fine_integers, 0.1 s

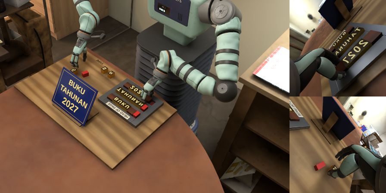R 418 -254 832, -1 0 -100, 99 15 -1, 42, tips 13 12 105, 18 67 106, 3 67 105. L 332 96 785, 0 1 -100, -100 2 0, 29, tips 13 -18 104, 17 -59 105, 3 -59 105. Base. Camera 1137 648 1771, -58 -41 -71, -64 76 9
41816,-25378,83227,-20420,-23793,24,4242,1260,1187,10454,1751,6666,10562,301,6711,10524,33200,9574,78536,-21973,22402,64,2868,1256,-1781,10448,1730,-5907,10513,306,-5911,10533,0,0,0

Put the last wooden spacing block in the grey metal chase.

41140,-24057,80970,-23703,-20505,18,4272,1276,1130,10451,1748,6733,10560,303,6718,10520,33199,9575,78699,-21976,22408,60,3271,1256,-1581,10448,1728,-6126,10513,307,-6139,10532,-2,-1,-2
